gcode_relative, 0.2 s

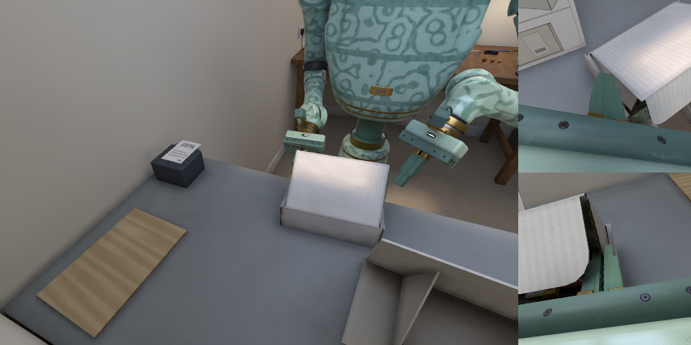R 406 -163 105, 96 7 -28, 7 -100 -1, 2. L 434 78 167, 46 -37 -81, -64 -77 -2, 0. Base. Camera 947 -25 559, -70 -32 -64, -39 92 -4

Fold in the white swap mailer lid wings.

T1 G91 G1 X0.0 Y0.0 Z0.0 A0.0 B0.0 C0.0 S0.5
T2 G91 G1 X9.3 Y-19.6 Z3.8 A0.6 B2.7 C-7.1 S0.0
